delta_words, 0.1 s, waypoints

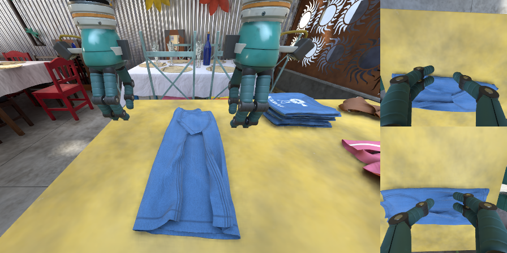R 97 129 231, -2 100 0, 1 0 -100, 36, tips 0 -27 145, 12 26 147, -12 26 146. L -153 134 266, 0 100 -1, 1 1 100, 36, tips 0 27 145, 12 -26 147, -12 -26 146. Base. Head 0 35. Camera 1058, 0 57 82, 100 0 0

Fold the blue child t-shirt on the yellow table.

R left 9 up 1 near 27 ccw 1 open 1t500499500i500500500m500500500 L right 17 up 1 near 35 tipaway 0 close 1t500499500i500500500m500500500 B500500500 E499499
